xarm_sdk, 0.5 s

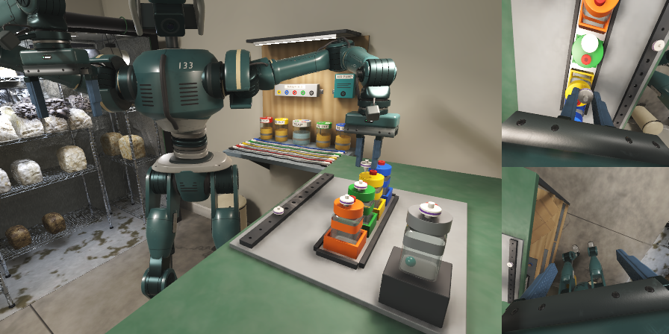R 398 -124 316, 0 0 -100, 0 -100 0, 110. L 314 539 162, 1 -1 -100, -55 -83 0, 25. Base. Camera 973 294 390, -94 -6 -34, -5 100 -3
right.set_servo_cartesian([397.8, -124.1, 316.2, -179.9, 0.0, -0.1])
right.set_gripper_position(850)
left.set_servo_cartesian([314.2, 539.3, 161.6, 180.0, -0.8, -33.5])
left.set_gripper_position(194)
base.move(0.0, 0.0, 0.0)

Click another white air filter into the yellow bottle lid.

right.set_servo_cartesian([397.9, -124.2, 316.1, -179.9, 0.0, -0.1])
left.set_servo_cartesian([312.5, 551.7, 161.6, 180.1, -0.7, -33.5])
left.set_gripper_position(124)
base.move(-0.1, 0.1, 0.0)
